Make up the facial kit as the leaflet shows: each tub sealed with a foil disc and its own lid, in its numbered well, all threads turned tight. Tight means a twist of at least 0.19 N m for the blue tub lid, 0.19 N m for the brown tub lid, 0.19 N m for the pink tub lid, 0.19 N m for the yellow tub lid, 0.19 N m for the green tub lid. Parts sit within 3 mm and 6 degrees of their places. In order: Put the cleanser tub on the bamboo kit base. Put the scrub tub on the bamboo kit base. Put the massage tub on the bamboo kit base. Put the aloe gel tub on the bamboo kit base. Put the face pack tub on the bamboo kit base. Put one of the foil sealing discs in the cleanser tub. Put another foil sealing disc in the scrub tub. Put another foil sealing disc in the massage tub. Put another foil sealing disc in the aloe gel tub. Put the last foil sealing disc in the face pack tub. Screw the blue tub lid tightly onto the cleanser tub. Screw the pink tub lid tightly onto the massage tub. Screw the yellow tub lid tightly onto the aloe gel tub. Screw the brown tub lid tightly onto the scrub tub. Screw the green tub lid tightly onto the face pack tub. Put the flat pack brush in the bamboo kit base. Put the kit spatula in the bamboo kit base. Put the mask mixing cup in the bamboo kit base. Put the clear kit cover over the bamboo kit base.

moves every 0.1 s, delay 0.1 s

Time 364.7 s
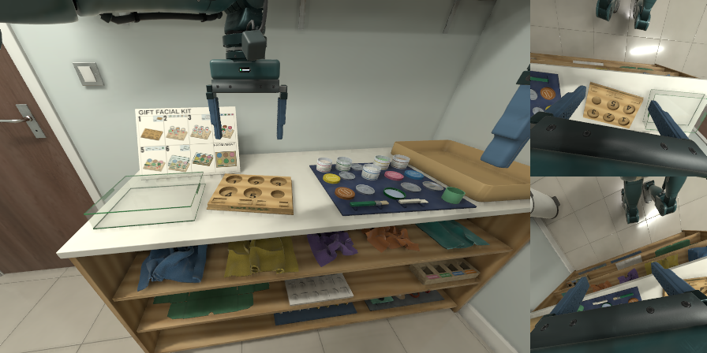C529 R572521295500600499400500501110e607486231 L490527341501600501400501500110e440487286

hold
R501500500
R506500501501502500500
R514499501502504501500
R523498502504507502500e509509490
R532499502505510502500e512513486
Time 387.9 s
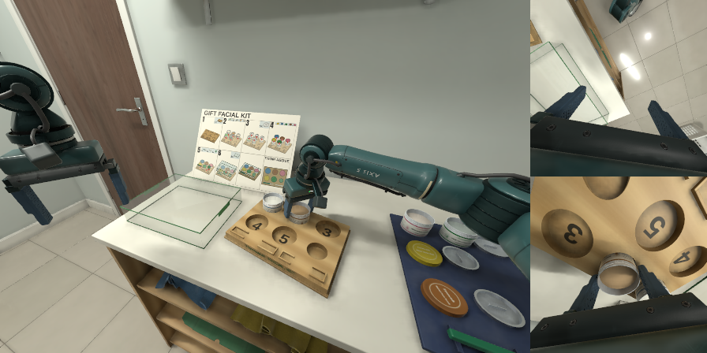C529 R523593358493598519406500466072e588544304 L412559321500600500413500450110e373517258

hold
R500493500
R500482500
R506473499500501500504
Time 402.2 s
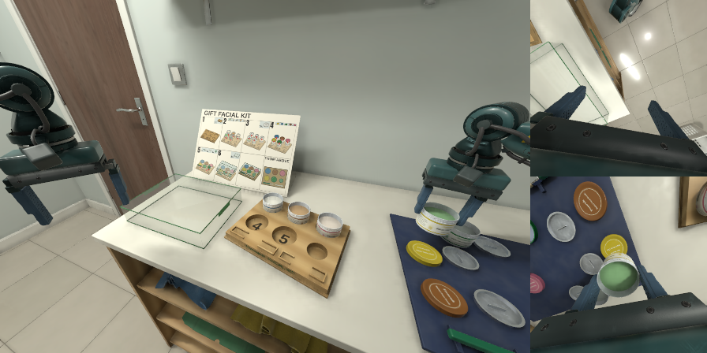C529 R595574334501600500415501552064e626539266 L412559321500600500413500450110e373517258

R434500511500482501500
R435500512500482500500
R434500512500482500500
R434500511500482500500
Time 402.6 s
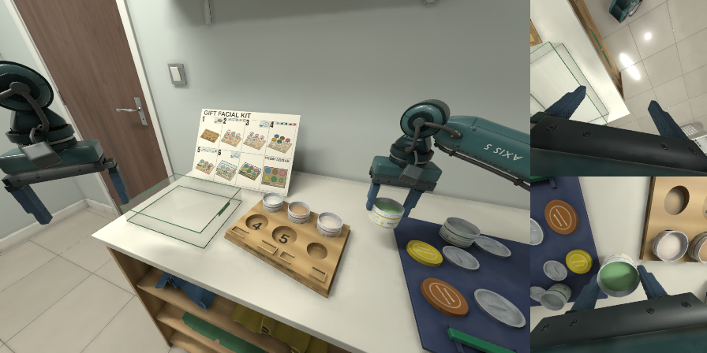C529 R568574338501600500404501528064e616537281 L412558322500600500413500450110e373517258

R434499511500482501500
R434499511500482500500
R434500512500482500500e452493532
R434500511500482500500
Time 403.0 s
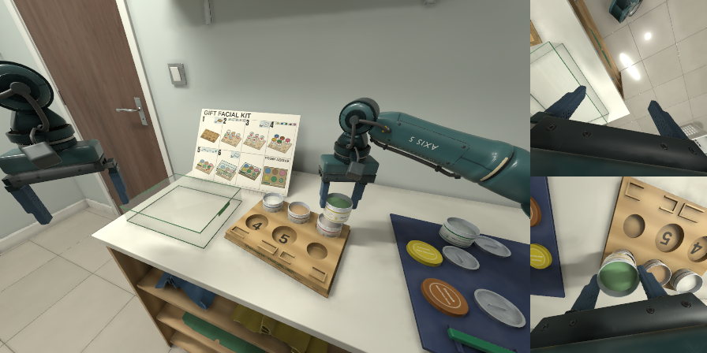C529 R540574343501600500400501502064e600536296 L412558321500600500413500450110e373517258

R434499511500482501500
R435500511500482500500
R437500511501485500500
R441501510501488500500
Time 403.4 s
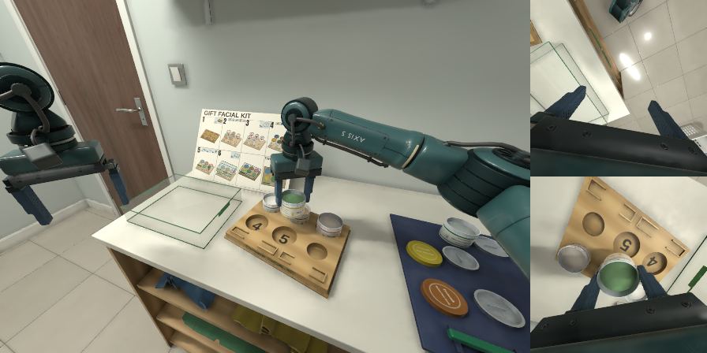C529 R513574348501600499403500476064e577534307 L412559321500600500413500450110e373517258

R451504509501492501500
R462509507500495501500
R478513505
R491514503
